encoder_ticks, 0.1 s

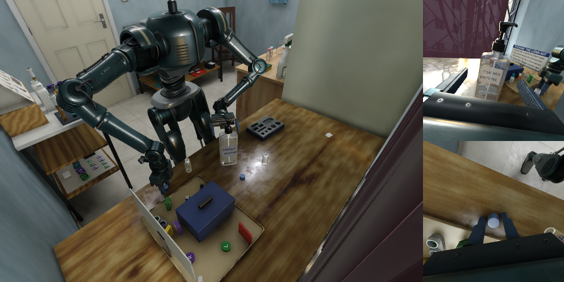R joints 78 74 -129 105 -112 44 -167, 307 -405 15, 0 -1 -100, -49 87 0, 36. L joints 50 23 -120 104 -67 -66 -61, 362 -62 134, 74 -67 0, -67 -74 0, 108. Torso joints 453. Base. Camera 854 -678 744, -53 55 -65, 75 66 -5
2936,2894,585,3246,773,2548,143,36,2613,2309,678,3229,1290,1298,1355,108,453,0,0,2048

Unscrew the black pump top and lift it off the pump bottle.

2936,2894,585,3246,773,2548,143,36,2616,2269,709,3186,1328,1313,1344,108,453,0,0,2048
